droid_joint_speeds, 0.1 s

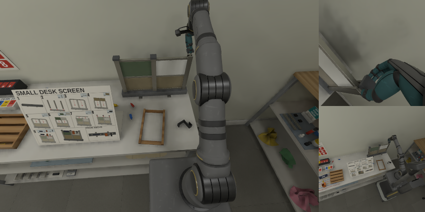R joints -1 42 -7 39 -2 70 -6, 639 -39 311, -13 -18 -98, 99 -2 -13, 27, tips 13 19 104, 18 59 105, 4 59 105. Torso joints 581. Base. Camera 13 154 694, 59 -4 -81, -6 -100 0

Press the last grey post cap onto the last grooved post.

[-0.03, -0.14, -0.01, 0.32, -0.02, -0.18, 0.02, 0.85, 0.000, 0.000, 0.000, 0.000, 0.000, 0.000, 0.000, 0.000, 0.000, 0.000, 0.000, 0.000, 0.00]
